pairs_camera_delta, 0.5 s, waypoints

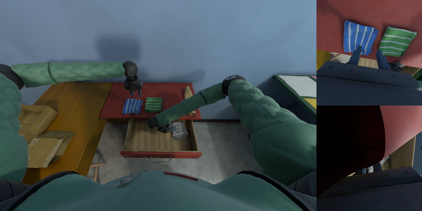R 116 185 830, 69 33 65, 72 -42 -55, 17. L -160 -76 759, 0 61 79, 100 1 -1, 44. Base. Head 0 52. Camera 1434, 0 -61 -79

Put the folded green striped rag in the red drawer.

R: position x=-10 y=-2 z=-3 rotation rx=+0.0 ry=-0.1 rz=+0.1 grip=+3 | L: position x=+1 y=+0 z=+0 | base forward=+0 left=+0 turn_left=+0.0 | head pan=+0.1 tilt=-0.1
